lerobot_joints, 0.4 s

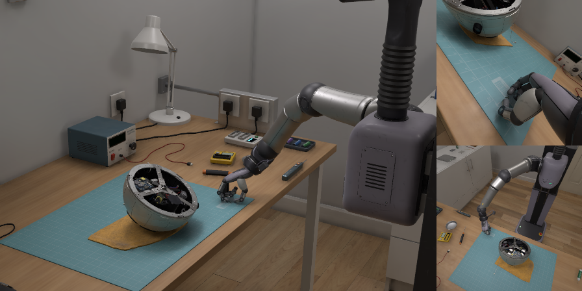R joints 94 25 -8 55 -109 47 89, 572 -291 752, -11 32 -94, 95 31 0, 5, tips 15 27 90, 15 52 91, 5 36 62, -8 34 55. Torso joints 759. Camera -300 1353 1643, 46 -82 -36, -87 -50 2
{"j1.pos": 94.3, "j2.pos": 24.7, "j3.pos": -8.1, "j4.pos": 54.7, "j5.pos": -108.7, "j6.pos": 46.6, "j7.pos": 88.8, "grip.pos": 6, "thumb_x.pos": 14.5, "thumb_y.pos": 26.8, "thumb_z.pos": 90.1, "index_x.pos": 14.9, "index_y.pos": 51.8, "index_z.pos": 91.5, "middle_x.pos": 5.4, "middle_y.pos": 36.4, "middle_z.pos": 62.1, "ring_x.pos": -8.3, "ring_y.pos": 33.7, "ring_z.pos": 55.2, "t1.pos": 758.9}

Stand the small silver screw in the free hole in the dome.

{"j1.pos": 94.4, "j2.pos": 25.4, "j3.pos": -8.3, "j4.pos": 55.3, "j5.pos": -108.9, "j6.pos": 47.7, "j7.pos": 87.4, "grip.pos": 6, "thumb_x.pos": 14.8, "thumb_y.pos": 26.8, "thumb_z.pos": 89.9, "index_x.pos": 14.9, "index_y.pos": 51.9, "index_z.pos": 91.4, "middle_x.pos": 5.3, "middle_y.pos": 36.4, "middle_z.pos": 61.4, "ring_x.pos": -8.4, "ring_y.pos": 33.7, "ring_z.pos": 55.3, "t1.pos": 758.9}
